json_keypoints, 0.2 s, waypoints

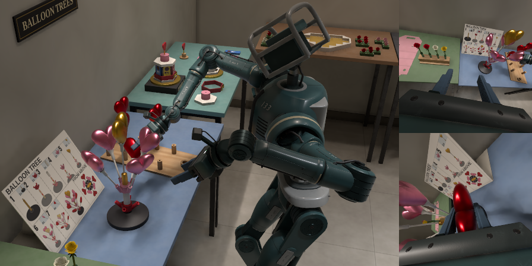R 600 -144 198, 72 49 -49, -7 -66 -75, 38. L 401 426 483, 72 -32 -62, -40 -91 0, 57. Base. Camera 373 1455 1217, -2 -86 -51, -100 2 1
{"right": {"points": [513.5, -201.8, 257.3, 602.2, -124.6, 219.9, 598.2, -162.4, 176.7]}, "left": {"points": [314.8, 464.1, 557.1, 385.1, 390.6, 482.6, 416.4, 461.4, 482.5]}, "base": [0.0, 0.0, 0.000]}

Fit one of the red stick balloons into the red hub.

{"right": {"points": [513.4, -196.5, 252.3, 602.0, -119.7, 214.3, 598.2, -156.6, 172.2]}, "base": [0.0, -0.1, 0.000]}
